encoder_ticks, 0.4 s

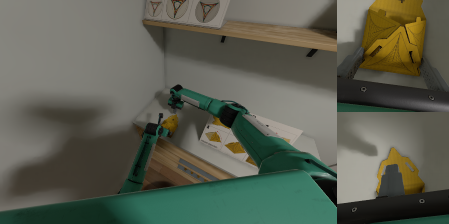R joints 63 17 -75 56 -114 81 73, 715 -134 56, -1 1 -100, -57 -82 0, 0. L joints 8 -9 -24 96 2 -72 169, 569 -35 35, 46 -33 -82, -58 -82 0, 95. Torso joints 768. Base. Head -7 49. Camera 133 -10 736, 65 -8 -75, -12 -99 0
2763,2238,1189,2689,747,2968,2881,0,2134,1949,1771,3144,2071,1223,3966,95,768,0,0,2048,1971,2603

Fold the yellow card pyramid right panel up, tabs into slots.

2761,2220,1182,2614,730,2926,2842,1,2134,1950,1770,3141,2068,1227,3966,86,768,0,0,2048,1972,2603
